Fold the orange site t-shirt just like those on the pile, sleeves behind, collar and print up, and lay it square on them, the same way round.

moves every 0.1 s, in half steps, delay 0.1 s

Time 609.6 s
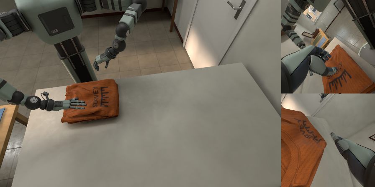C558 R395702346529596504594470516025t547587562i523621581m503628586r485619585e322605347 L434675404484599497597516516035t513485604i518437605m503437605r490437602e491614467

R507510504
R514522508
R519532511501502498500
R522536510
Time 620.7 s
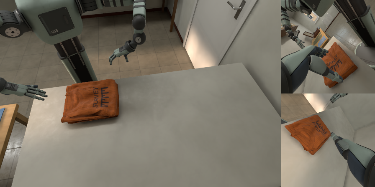C558 R356659340485599497597516517024t547587562i522620582m503629586r485619585e304561376 L460670411484599497597516517081t512511603i518412605m503411605r489410602e492609477

hold
hold
L497498501
hold
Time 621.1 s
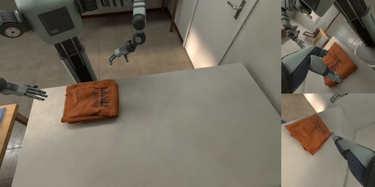C558 R356659340485599497597516517024t547587562i522620582m503629586r485619585e304561376 L460670411484599497597516517081t512511603i518412605m503411605r489410602e492609477

L497500501
L497500501
hold
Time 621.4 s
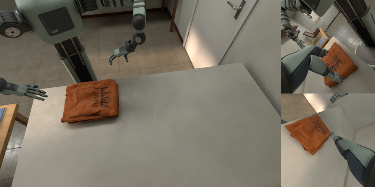C558 R356659340485599497597516517024t547587562i522620582m503629586r485619585e304561376 L460670411484599497597516517081t512511603i518412605m503411605r489410602e492609477

hold
hold
hold
hold
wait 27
done
